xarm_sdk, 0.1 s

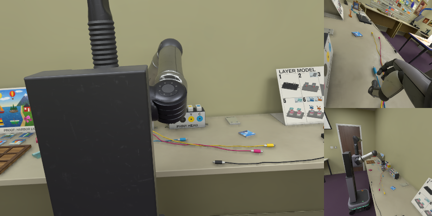R 510 -173 77, 32 -25 -91, -76 -64 -9, 9, tips 15 24 90, 15 55 92, 6 36 62, -9 34 56. Base. Camera -618 -148 490, 96 1 -29, -1 -100 -6
arm.set_servo_cartesian([509.8, -173.3, 77.2, -174.6, -23.5, -51.8])
arm.set_gripper_position(94)
arm.move_thumb(14.6, 24.0, 90.2)
arm.move_index(14.9, 54.7, 91.5)
arm.move_middle(5.6, 36.3, 62.1)
arm.move_ring(-8.6, 33.5, 55.6)
base.move(0.0, 0.0, 0.0)

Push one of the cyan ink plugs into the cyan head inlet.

arm.set_servo_cartesian([505.5, -172.8, 77.4, -175.0, -23.8, -54.2])
arm.set_gripper_position(98)
arm.move_thumb(15.1, 24.1, 90.6)
arm.move_index(15.0, 54.6, 91.5)
arm.move_middle(5.6, 36.3, 62.2)
arm.move_ring(-8.6, 33.5, 55.7)
base.move(0.1, 0.2, 0.0)
